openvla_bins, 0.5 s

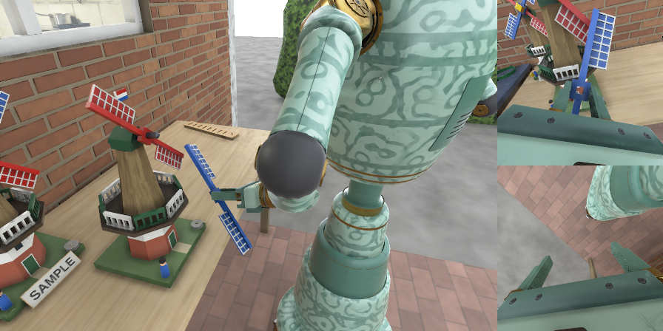R 510 -89 1146, 1 86 50, -74 34 -58, 110. L -74 75 733, -91 5 41, 40 -11 91, 33. Base. Camera 1402, -1 -86 -51

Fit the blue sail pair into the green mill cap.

128 128 128 128 128 128 255 91 100 107 115 123 186 0 128 128 128
